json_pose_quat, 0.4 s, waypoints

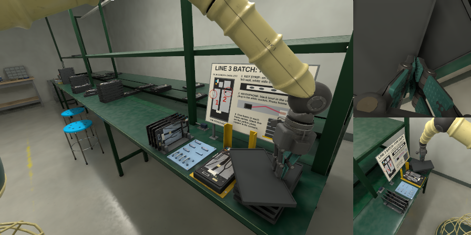R 685 -605 117, -7 13 -99, 47 -87 -14, 3. Camera 192 -614 503, 71 57 -41, 59 -80 -9
{"arm": {"position": [0.685, -0.605, 0.117], "rotation": [0.070, -0.967, -0.245, 0.017], "gripper": 0.003}}

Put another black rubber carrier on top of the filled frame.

{"arm": {"position": [0.699, -0.573, 0.118], "rotation": [0.069, -0.886, -0.457, 0.032], "gripper": 0.000}}
